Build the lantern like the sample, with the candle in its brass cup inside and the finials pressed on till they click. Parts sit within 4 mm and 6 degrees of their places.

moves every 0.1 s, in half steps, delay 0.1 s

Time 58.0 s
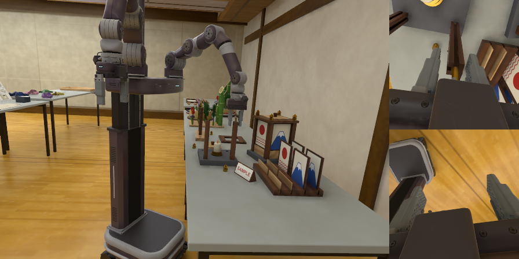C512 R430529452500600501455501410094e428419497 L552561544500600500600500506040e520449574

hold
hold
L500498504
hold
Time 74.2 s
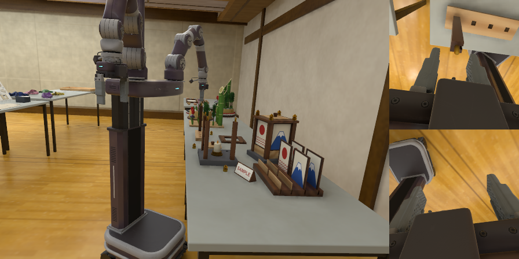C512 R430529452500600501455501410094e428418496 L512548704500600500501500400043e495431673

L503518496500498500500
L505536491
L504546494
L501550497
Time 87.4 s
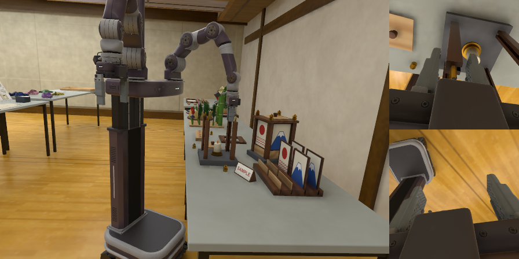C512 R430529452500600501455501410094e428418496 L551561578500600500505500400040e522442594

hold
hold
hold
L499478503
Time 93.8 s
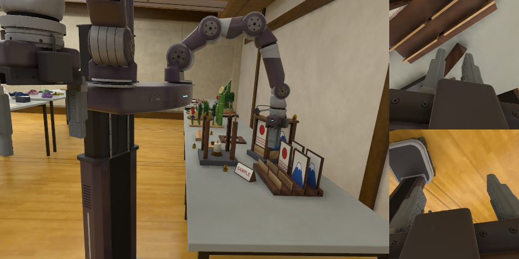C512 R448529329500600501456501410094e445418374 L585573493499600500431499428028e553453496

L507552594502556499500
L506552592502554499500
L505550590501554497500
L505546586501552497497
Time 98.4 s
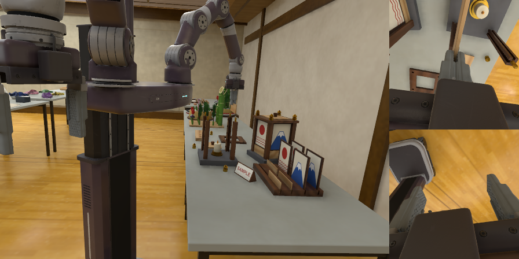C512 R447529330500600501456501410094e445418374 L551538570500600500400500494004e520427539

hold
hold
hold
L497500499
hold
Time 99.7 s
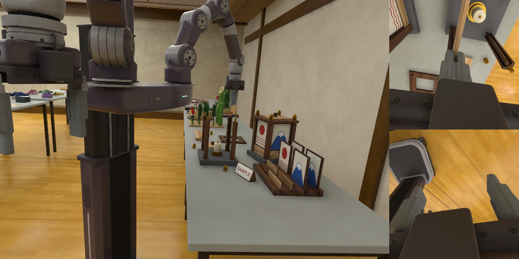C512 R448529330500600501456501410094e445418374 L551539566499600500400500495004e520426537

L499510494
hold
hold
hold
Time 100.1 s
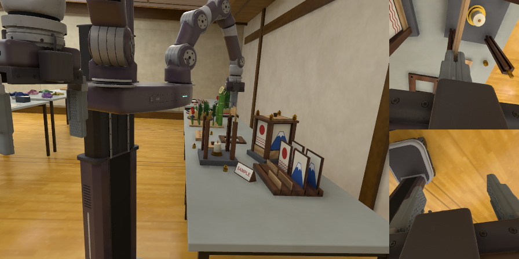C512 R448529330500600501456501410094e445418374 L551540564499600500400499495004e521427537

L500500500
L500504500
L500508500
L498508501
L498508501
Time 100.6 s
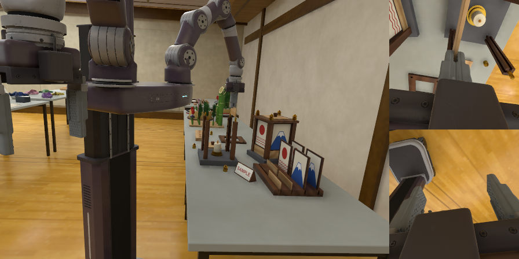C512 R448529330500600501456501410094e445418374 L551542564499600500400499495004e521428537

L498508501
L500508500
L500510500
L498510501
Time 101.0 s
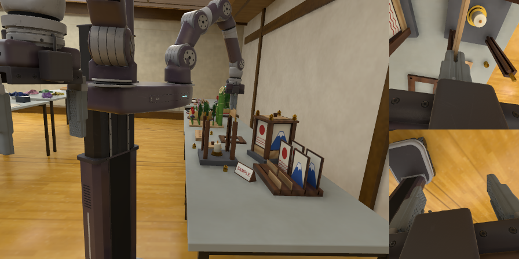C512 R448529330500600501456501410094e445418374 L551544565499600500400499495004e522429538

L498508501
L499508498
L499508498
L498508501
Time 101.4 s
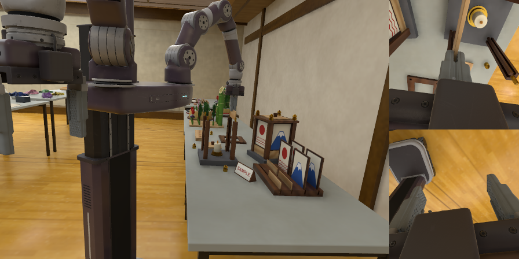C512 R448529330500600501456501410094e445418374 L551546564499600500400499495004e523430539

L498508501
L500506500
L500506500
L498508501
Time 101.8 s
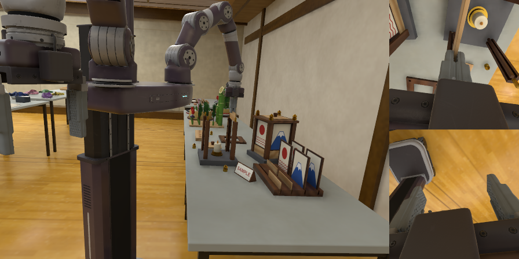C512 R448529330500600501456501410094e445418374 L551548564499600500400499495004e524431540

hold
L500500500
hold
hold
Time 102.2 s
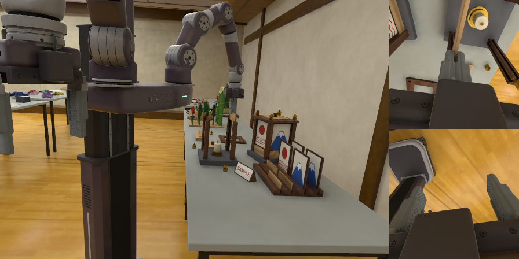C512 R448529330500600501456501410094e445418374 L551549564499600500400499495004e524432540

L498522501
L498546501
L500560500
L500568500
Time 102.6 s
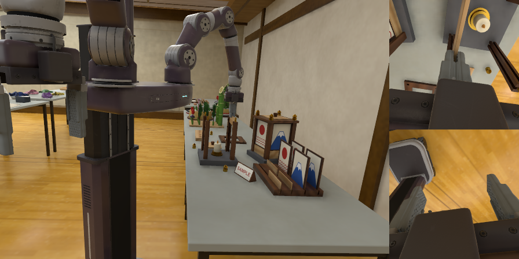C512 R448529330500600501456501410094e445418374 L551556564499600500400499495004e526436542

L500570500
L497570499
L497568499
L500568500
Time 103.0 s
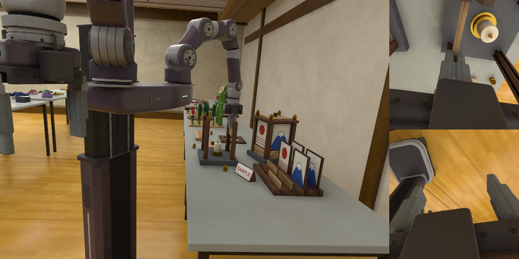C512 R448529330500600501456501410094e445418374 L551572564499600500400499495004e532448547

L500562500
L500552500
L497530499
hold
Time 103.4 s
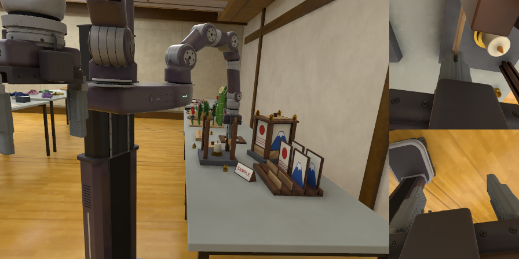C512 R448529330500600501456501410094e445418374 L551585564499600500400499495004e536460550

L497498499
hold
hold
L500504500
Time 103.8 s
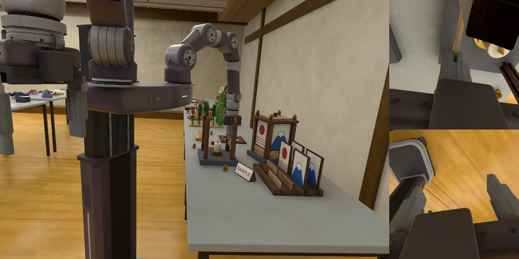C512 R448529330500600501456501410094e445418374 L551585564500600500400500495004e536461550

L500508500
L498508501
L498508501
L500508500
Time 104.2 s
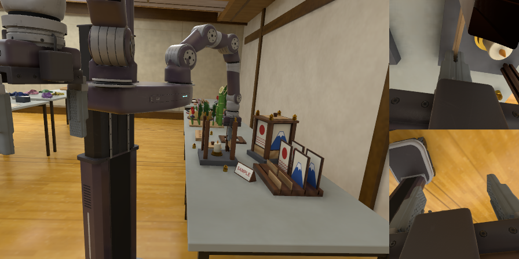C512 R448529330500600501456501410094e445418374 L551587564499600500400499495004e536462551

L500508500
L499508498
L497508499
L498508501
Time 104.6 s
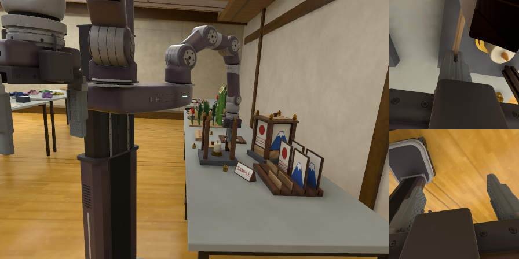C512 R448529330500600501456501410094e445418374 L551589564499600500400499495004e537464551

L498508501
L500508500
L499508498
hold
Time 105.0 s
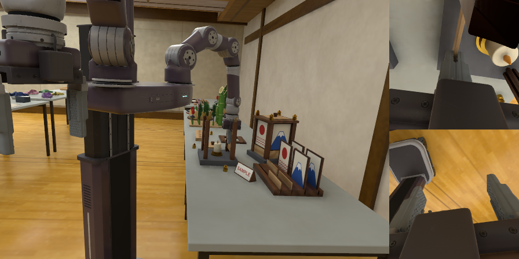C512 R448529330500600501456501410094e445418374 L551591564499600500400499495004e537466551

hold
hold
L498498501500500500514
hold
hold
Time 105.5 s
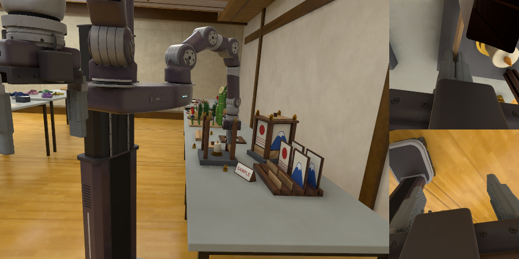C512 R448529330500600501456501410094e445418374 L551591564499600500400499495018e537467551

hold
hold
hold
L500472500
L500442500
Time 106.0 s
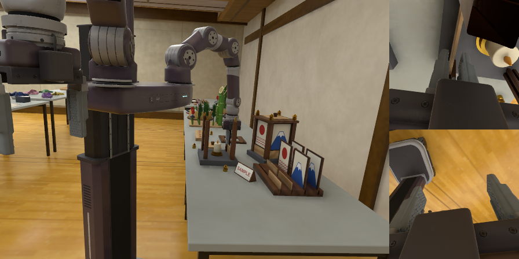C512 R448529330500600501456501410094e445418374 L551591564499600500400499495018e537467551

L499416498
L497398499
L497392499
L503396496
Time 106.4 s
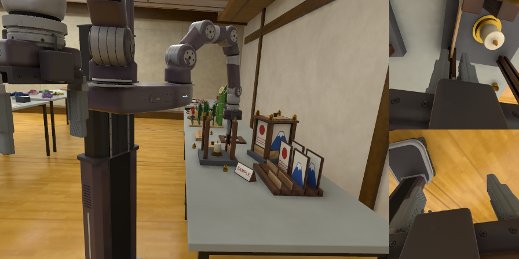C512 R448529330500600501456501410094e445418374 L551574564500600500400500495018e533451548

L525418482
L547450464500500500503
L564492448
L572528437
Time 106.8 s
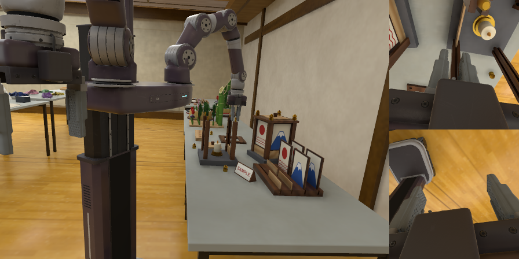C512 R447529330500600501456501410094e445418374 L556557560500600501400500495021e530438539

L571544431
L565546427497500499503
L558546422
L554546417
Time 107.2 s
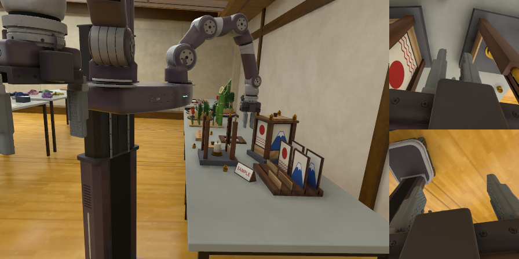C512 R448529330500600501456501410094e445418374 L571565546499600501400499495024e542446531

L547546412
L542546410
L534544409
L526544406
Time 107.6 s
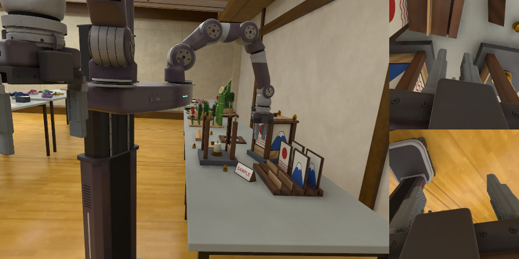C512 R448529330500600501456501410094e445418374 L582575527499600501400499495024e551456519

L521546404
L514546403
L507544402
L501542404
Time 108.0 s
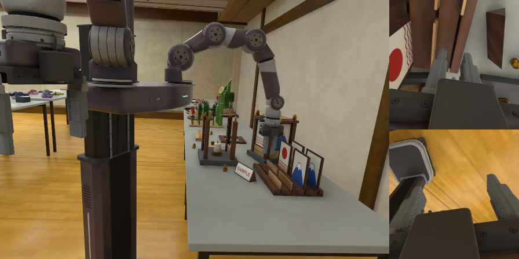C512 R448529329500600501456501410094e445418374 L587585506499600501400499495024e557465505

L497536419
L497528442497498499500
L497514470
L498504492
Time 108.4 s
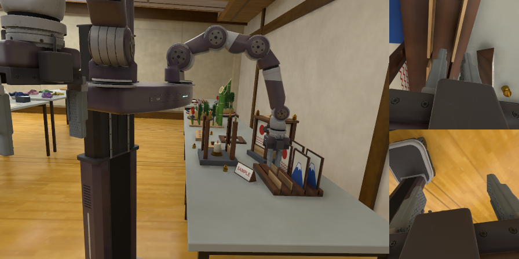C512 R448529329500600501456501410094e445418374 L587593489499600501400499495024e558473492

hold
hold
hold
hold
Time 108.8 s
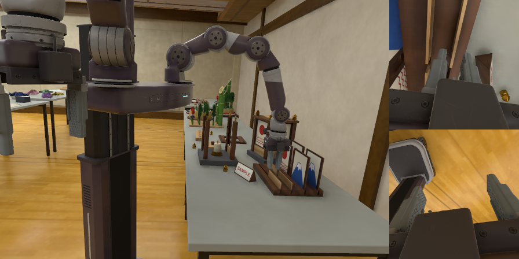C512 R448529329500600501456501410094e445418374 L587594487500600500400500494024e557473492

L498516496
L498534492500502500500
L498536492
L498530496
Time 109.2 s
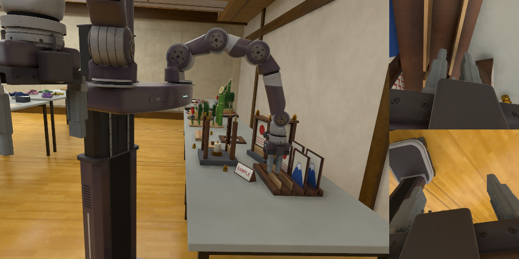C512 R448529329500600501456501410094e445418374 L587599486499600500400499495024e558477491

L498518501
hold
hold
L498498501499500498476
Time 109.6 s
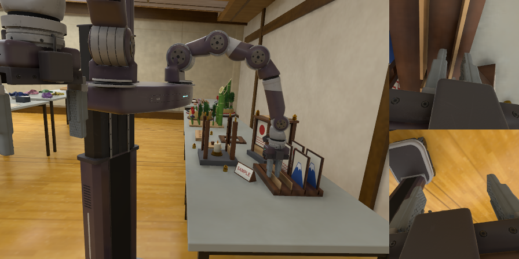C512 R448529329500600501456501410094e445418374 L587602486500600500400500495024e558481490

hold
hold
hold
hold
hold
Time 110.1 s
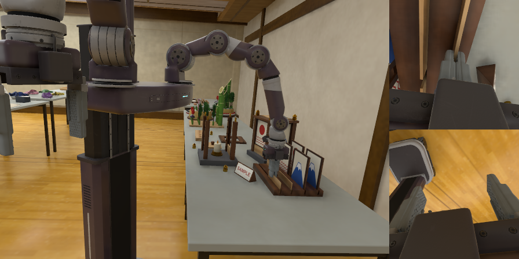C512 R448529329500600501456501410094e445418374 L587602486500600500400500495004e558481490

L501476502
L499452503
L494428505500496500500
L485412511501490502500
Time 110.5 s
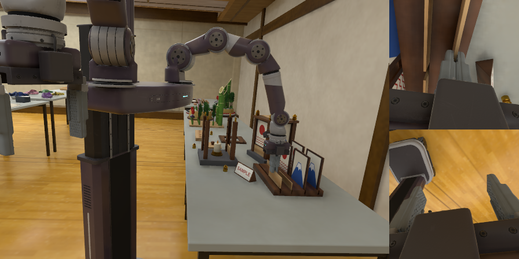C512 R448529329500600501456501410094e445418374 L587596486501600500400501495004e558476491

L466410531501476502500
Re498500501 L446416550499462503500e478408533
L433424560499452503500
L427430565501446502500
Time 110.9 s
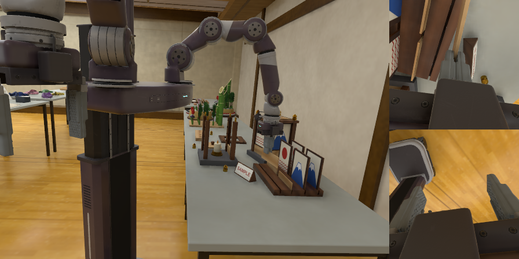C512 R448529329500600501456501410094e445418374 L578577493501600500404501473004e553457495

L424432569501446502500
L424432569501446502500
L423432567499446503500
L425430566499444503500
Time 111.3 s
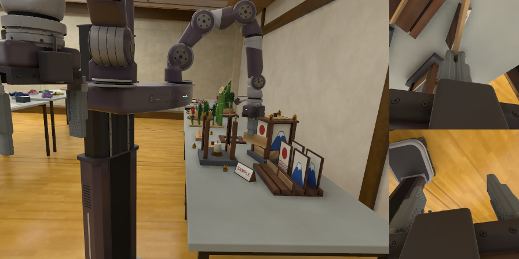C512 R448529329500600501456501410094e445418374 L562562507501600500422501437004e543439505

L423432567501444502500
L423434567501446502500
L423432567501446502500
L425434566501446502500
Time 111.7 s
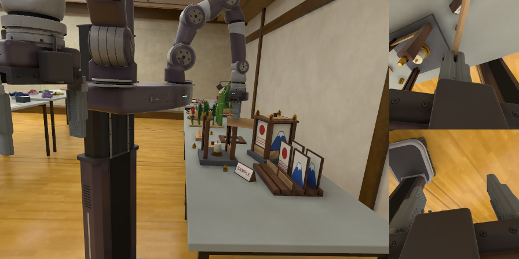C512 R448529329500600501456501410094e445418374 L546547521501600500454500411004e527425514

L420446571501442502500
L420464569500442504500
L434486557500452504500
L452502545502466504500
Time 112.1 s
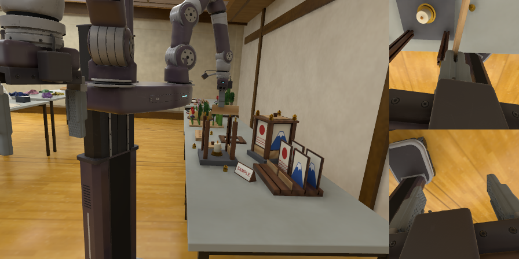C512 R447529329500600501456501410094e445418374 L530537535501600499494499400004e509415520

L476506524501482502500
L493504508
hold
hold
